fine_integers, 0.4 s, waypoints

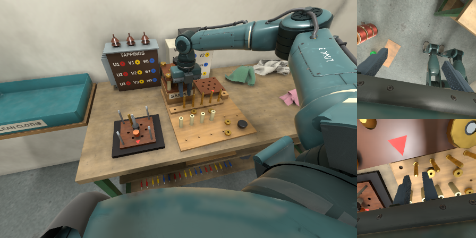R 533 -322 113, 0 0 -100, -24 -97 0, 24. L 332 365 313, 0 0 -100, 0 -100 0, 110. Base. Head -30 48. Camera 98 -39 513, 58 -34 -74, -50 -87 0
53308,-32190,11278,31164,-3789,-26,2380,33194,36542,31282,31412,24,21,11000,0,0,0,-5220,8316

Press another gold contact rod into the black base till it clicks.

53351,-32098,7862,31162,-3793,-37,2380,33204,36533,31275,31408,22,21,11000,-11,-9,-1,-5216,8316
